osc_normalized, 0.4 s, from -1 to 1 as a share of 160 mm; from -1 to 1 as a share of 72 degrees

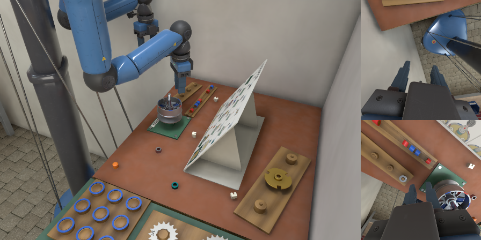R 350 -56 112, 0 -1 -100, 15 -99 1, 24. L 251 180 175, 2 0 -100, -86 -50 -1, 49. Base. Camera 170 -993 704, 15 77 -62, 98 -18 1

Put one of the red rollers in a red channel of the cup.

[0.248, 0.110, -0.167, 0.000, 0.002, 0.237, 0.50, 0.000, 0.000, 0.000, 0.000, 0.000, 0.000, -0.04, 0.000, 0.000, 0.000]
